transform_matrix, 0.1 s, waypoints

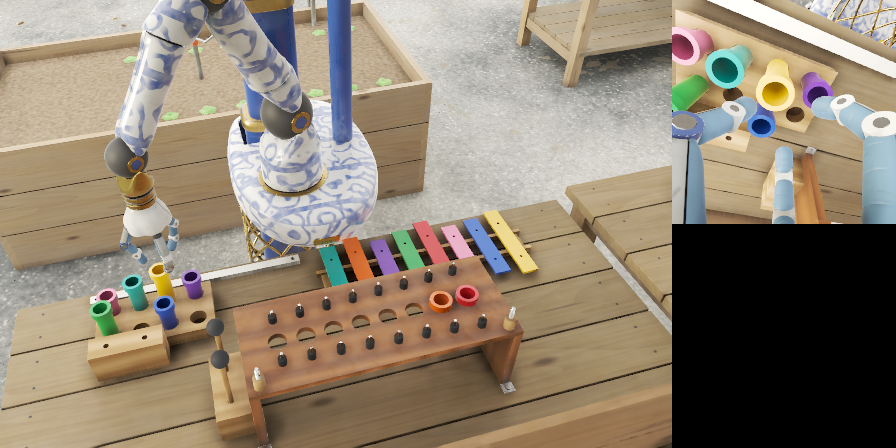R 226 -314 172, 1 1 -100, 16 99 1, 56, tips 0 -36 147, 31 18 146, -31 18 147. Base. Camera 1166 -155 1040, -72 17 -67, 25 97 -3
matrix: -0.987 0.162 0.007 0.226 0.162 0.987 0.013 -0.314 -0.005 0.014 -1.000 0.172; gripper: 0.056; thumb: 0.000 -0.036 0.147; index: 0.031 0.018 0.146; middle: -0.031 0.018 0.147
base: 0.000 0.000 0.000

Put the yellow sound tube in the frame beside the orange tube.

matrix: -0.986 0.168 0.000 0.217 0.168 0.986 0.001 -0.327 0.000 0.001 -1.000 0.167
base: 0.000 0.000 -0.001
